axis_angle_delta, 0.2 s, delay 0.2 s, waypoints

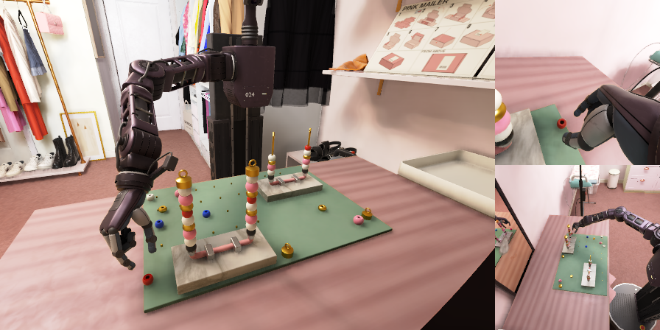R 627 -473 52, 34 25 -91, 57 -82 -1, 18, tips 13 18 105, 13 61 106, 5 36 62, -8 34 55, -18 33 50. Base. Camera 992 -434 370, -83 38 -41, 41 91 1

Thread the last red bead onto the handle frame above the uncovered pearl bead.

position: 0.2 -0.3 -0.1; rotation: -0.83 -0.26 -0.49 0.3; gripper: 1.7; thumb: 0.0 0.0 0.0; index: 0.0 0.0 0.0; middle: 0.0 0.0 0.0; ring: 0.0 0.1 0.0; little: 0.0 0.0 -0.1
base: 0.0 0.0 0.0
